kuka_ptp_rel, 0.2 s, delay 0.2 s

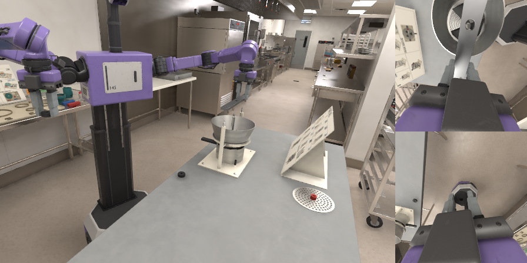R joints 157 64 34 101 77 114 -157, 465 -390 328, 0 0 -100, -61 -80 0, 31. L joints 111 56 81 73 54 126 84, 568 403 309, 0 0 -100, -93 -36 0, 31. Torso joints 791. Base. Camera 1252 -482 567, -69 61 -38, 65 76 6

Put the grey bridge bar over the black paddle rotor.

R: GRIP(20.4)
L: PTP_REL {A1 -1.95, A2 0.64, A3 0.27, A4 0.87, A5 0.67, A6 -2.45, A7 1.58}
L: GRIP(0.3)
